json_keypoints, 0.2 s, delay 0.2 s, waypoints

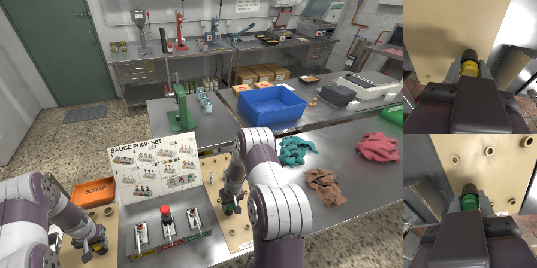R 407 -267 897, -1 0 -100, 0 -100 0, 41. L 404 286 882, 0 0 -100, 2 -100 0, 41. Base. Camera 26 -24 1698, 73 -21 -65, -28 -96 0
{"right": {"points": [408.2, -267.3, 1016.8, 406.5, -236.9, 896.9, 406.5, -297.5, 896.8]}, "left": {"points": [403.9, 285.5, 1002.0, 404.6, 254.9, 882.0, 403.5, 316.2, 882.0]}, "base": [0.0, 0.0, 0.000]}

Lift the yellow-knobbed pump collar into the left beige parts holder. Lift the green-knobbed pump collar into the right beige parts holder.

{"right": {"points": [406.2, -266.4, 994.4, 405.0, -238.8, 874.4, 405.4, -294.1, 874.4]}, "left": {"points": [402.6, 285.8, 993.6, 404.3, 258.0, 873.7, 403.1, 313.1, 873.5]}, "base": [-0.2, -0.1, 0.000]}
